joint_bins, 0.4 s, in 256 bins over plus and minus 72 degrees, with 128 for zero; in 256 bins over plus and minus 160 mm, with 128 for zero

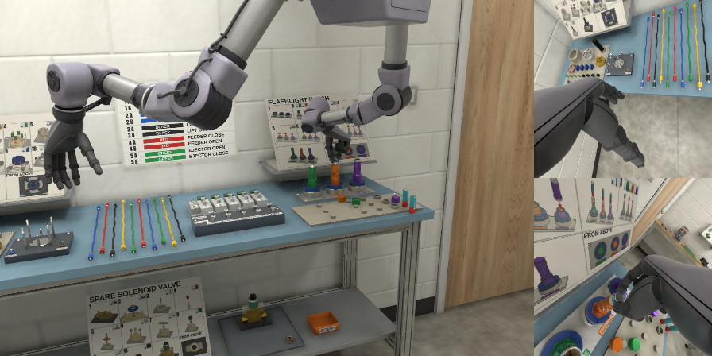R joints -1 12 78 -23 -90 111, 345 -467 1008, 1 0 -100, -34 -94 0, 5, tips 15 33 125, 22 61 126, 5 45 63, -12 43 56, -28 40 51. L joints 17 27 85 26 -87 3, 492 451 1140, -37 -5 -93, -93 -7 37, 96, tips 15 12 123, 26 -105 124, 5 -106 125, -16 -106 122, -40 -102 103. Torso joints 780. Base. Camera -441 945 1402, 60 -75 -28, -79 -61 -3

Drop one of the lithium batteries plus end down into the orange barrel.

128 128 128 128 128 128 19 127 121 130 129 135 130 128 128 128 128 128 128 128 128 128 128 128 128 128 128 128 255 128 128 128 128 128 128 128 128 128 128 128 128 128 128 128 128 128 128 128
